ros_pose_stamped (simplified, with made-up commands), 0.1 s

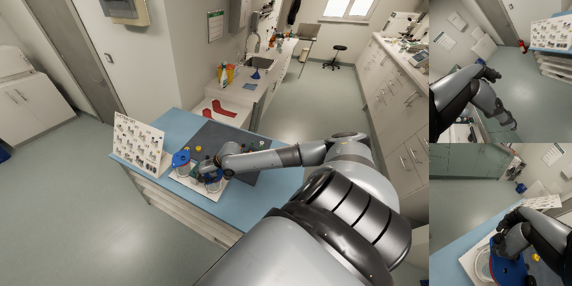R 457 -272 167, 0 -1 -100, 71 70 -1, 32, tips 17 22 123, 26 71 125, 6 71 125, -13 40 66. L 371 481 601, 0 0 -100, -100 0 0, 96, tips 17 13 122, 29 -106 123, 6 -107 125, -18 -107 121. Base. Head -38 45. Camera 115 -51 825, 56 -44 -71, -62 -79 0
right_pose: {position: {x: 0.4567, y: -0.2717, z: 0.1670}, orientation: {x: 0.387, y: 0.922, z: -0.007, w: 0.002}}
right_gripper: {position: 0.0319}
right_thumb: {thumb_x: 0.0169, thumb_y: 0.0224, thumb_z: 0.1232}
right_index: {index_x: 0.0257, index_y: 0.0710, index_z: 0.1249}
right_middle: {middle_x: 0.0056, middle_y: 0.0706, middle_z: 0.1245}
right_ring: {ring_x: -0.0131, ring_y: 0.0401, ring_z: 0.0663}
left_pose: {position: {x: 0.3713, y: 0.4807, z: 0.6007}, orientation: {x: -0.707, y: 0.707, z: 0.000, w: 0.000}}
left_gripper: {position: 0.0960}
left_thumb: {thumb_x: 0.0169, thumb_y: 0.0127, thumb_z: 0.1219}
left_index: {index_x: 0.0291, index_y: -0.1060, index_z: 0.1235}
left_middle: {middle_x: 0.0056, middle_y: -0.1069, middle_z: 0.1246}
left_ring: {ring_x: -0.0180, ring_y: -0.1070, ring_z: 0.1210}
base: {forward: 0.0000, left: 0.0000, turn_left: 0.000}
head: {pan: -0.665, tilt: 0.785}

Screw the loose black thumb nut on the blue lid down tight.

right_pose: {position: {x: 0.4573, y: -0.2745, z: 0.1679}, orientation: {x: 0.246, y: 0.969, z: -0.006, w: 0.003}}
right_thumb: {thumb_x: 0.0171, thumb_y: 0.0218, thumb_z: 0.1234}
right_index: {index_x: 0.0253, index_y: 0.0716, index_z: 0.1248}
right_middle: {middle_x: 0.0056, middle_y: 0.0700, middle_z: 0.1244}
right_ring: {ring_x: -0.0132, ring_y: 0.0400, ring_z: 0.0666}
left_pose: {position: {x: 0.3711, y: 0.4815, z: 0.6005}, orientation: {x: -0.707, y: 0.707, z: 0.000, w: 0.000}}
base: {forward: -0.0002, left: 0.0000, turn_left: 0.000}
head: {pan: -0.663, tilt: 0.785}
